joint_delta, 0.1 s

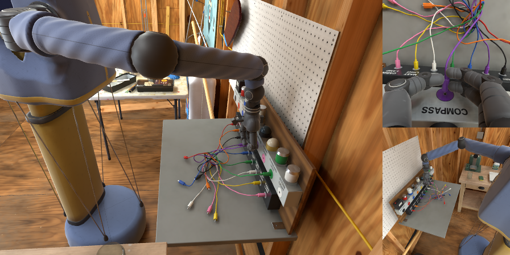R joints 92 18 -108 76 -71 4 39, 901 -50 169, 5 3 -100, -33 94 1, 4, tips 0 -15 158, 15 8 160, -15 14 160. Torso joints 857. Base. Camera 874 -969 837, -21 81 -54, 97 26 1

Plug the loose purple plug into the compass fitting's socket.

R499491499479499508487496t500514492i500488493m500488494 B500500500
